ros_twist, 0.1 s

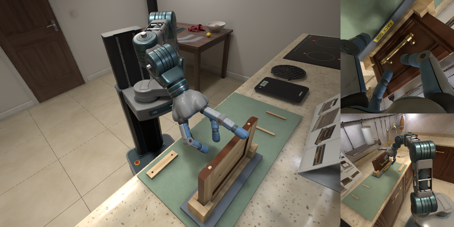R 647 -39 1111, 63 16 -76, 73 20 65, 160, tips 0 -83 157, 23 0 157, 0 119 142, -28 0 157. Base. Camera 899 -276 1500, -70 34 -63, 50 86 -9

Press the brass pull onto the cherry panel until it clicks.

twist: {linear: {x: -0.053, y: -0.014, z: 0.036}, angular: {x: 0.00, y: 0.00, z: 0.00}}
gripper: {position: 0.160}
thumb: {thumb_x: 0.000, thumb_y: -0.070, thumb_z: -0.005}
index: {index_x: 0.367, index_y: 0.000, index_z: 0.063}
middle: {middle_x: 0.000, middle_y: -0.247, middle_z: 0.151}
ring: {ring_x: -0.391, ring_y: 0.000, ring_z: 0.060}
cmd_vel: {linear: {x: 0.000, y: 0.000}, angular: {z: 0.00}}
